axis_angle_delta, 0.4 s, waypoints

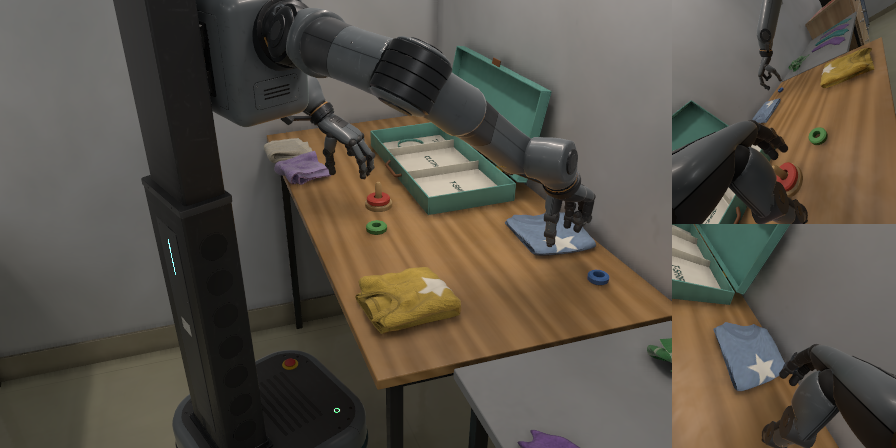R 445 -522 90, 1 0 -100, 99 12 1, 64, tips 17 6 124, 27 87 125, 6 87 125, -13 40 67. L 285 -27 105, 4 -9 -100, -43 90 -10, 72, tips 17 -3 124, 28 -91 125, 6 -92 125, -13 -40 67. Base. Camera -523 -1154 725, 49 72 -48, 81 -58 -5

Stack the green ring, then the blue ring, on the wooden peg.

right position: 2.8 -8.1 -1.4; rotation: 0.01 -0.03 -1.00 8.5; gripper: 6.4; thumb: 0.0 0.0 0.0; index: 0.0 0.0 0.0; middle: 0.0 0.0 0.0; ring: 0.0 0.0 0.0
left position: -2.3 -13.2 -3.1; rotation: 0.77 0.39 -0.51 6.3; gripper: 7.2; thumb: 0.0 0.0 0.0; index: 0.0 0.0 0.0; middle: 0.0 0.0 0.0; ring: 0.0 0.0 0.0
